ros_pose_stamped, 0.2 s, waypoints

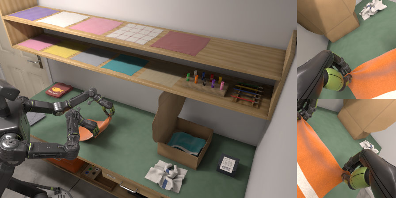R 514 23 135, 12 -5 -99, 94 -33 13, 1, tips 16 43 122, 21 59 126, 4 58 125, -12 52 122, -27 53 109. L 658 186 136, 11 -9 -99, -81 57 -14, 3, tips 17 -42 122, 21 -60 125, 4 -59 125, -13 -54 122, -28 -56 109. Base. Camera 429 -1364 1384, 27 77 -58, 94 -33 0
right_pose: {position: {x: 0.5139, y: 0.0229, z: 0.1351}, orientation: {x: 0.814, y: 0.577, z: 0.034, w: 0.056}}
right_gripper: {position: 0.0005}
right_thumb: {thumb_x: 0.0157, thumb_y: 0.0428, thumb_z: 0.1224}
right_index: {index_x: 0.0206, index_y: 0.0588, index_z: 0.1257}
right_middle: {middle_x: 0.0036, middle_y: 0.0579, middle_z: 0.1254}
right_ring: {ring_x: -0.0122, ring_y: 0.0517, ring_z: 0.1216}
right_little: {little_x: -0.0271, little_y: 0.0534, little_z: 0.1093}
left_pose: {position: {x: 0.6583, y: 0.1855, z: 0.1360}, orientation: {x: -0.459, y: 0.885, z: -0.065, w: 0.027}}
left_gripper: {position: 0.0027}
left_thumb: {thumb_x: 0.0169, thumb_y: -0.0416, thumb_z: 0.1222}
left_index: {index_x: 0.0214, index_y: -0.0599, index_z: 0.1252}
left_middle: {middle_x: 0.0038, middle_y: -0.0587, middle_z: 0.1246}
left_ring: {ring_x: -0.0128, ring_y: -0.0537, ring_z: 0.1218}
left_little: {little_x: -0.0276, little_y: -0.0564, little_z: 0.1090}
base: {forward: 0.0000, left: 0.0000, turn_left: 0.000}

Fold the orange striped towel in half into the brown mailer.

right_pose: {position: {x: 0.5104, y: 0.0261, z: 0.1371}, orientation: {x: 0.814, y: 0.577, z: 0.035, w: 0.059}}
right_gripper: {position: 0.0000}
right_thumb: {thumb_x: 0.0175, thumb_y: 0.0560, thumb_z: 0.1172}
right_index: {index_x: 0.0200, index_y: 0.0457, index_z: 0.1208}
right_middle: {middle_x: 0.0044, middle_y: 0.0526, middle_z: 0.1234}
right_ring: {ring_x: -0.0122, ring_y: 0.0524, ring_z: 0.1216}
left_pose: {position: {x: 0.6550, y: 0.1889, z: 0.1379}, orientation: {x: -0.459, y: 0.885, z: -0.068, w: 0.028}}
left_gripper: {position: 0.0000}
left_thumb: {thumb_x: 0.0167, thumb_y: -0.0543, thumb_z: 0.1172}
left_index: {index_x: 0.0206, index_y: -0.0490, index_z: 0.1212}
left_middle: {middle_x: 0.0041, middle_y: -0.0540, middle_z: 0.1226}
left_ring: {ring_x: -0.0128, ring_y: -0.0536, ring_z: 0.1218}
left_little: {little_x: -0.0276, little_y: -0.0563, little_z: 0.1090}
base: {forward: -0.0006, left: 0.0002, turn_left: 0.000}
